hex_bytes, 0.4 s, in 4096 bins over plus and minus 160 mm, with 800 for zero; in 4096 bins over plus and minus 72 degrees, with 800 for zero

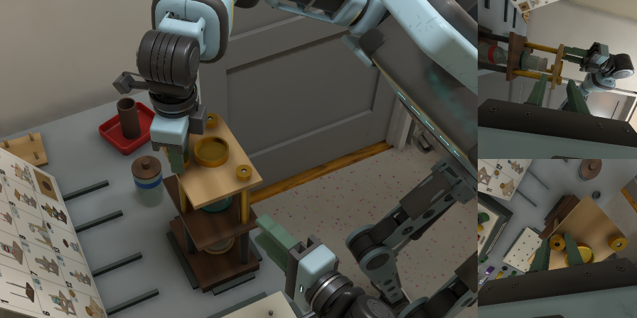R -102 769 672, -1 100 0, 18 0 98, 27. L 32 794 544, -64 0 77, 1 -100 1, 36. Camera 1066, -1 75 66, 100 1 0

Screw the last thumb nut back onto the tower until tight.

8038037918087FA265A16800800800800800800ACC
